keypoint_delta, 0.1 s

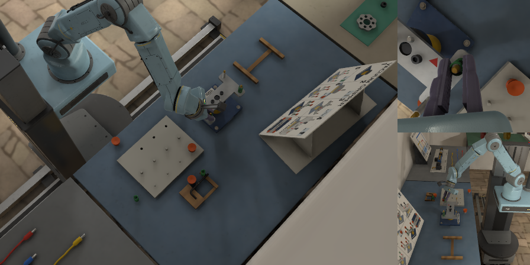R 64 1462 646, 54 84 6, 10 1 -99, 14. Base. Camera 2387, 2 93 37, 100 -2 0

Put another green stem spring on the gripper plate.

R500506500501500486499499514 B500500500
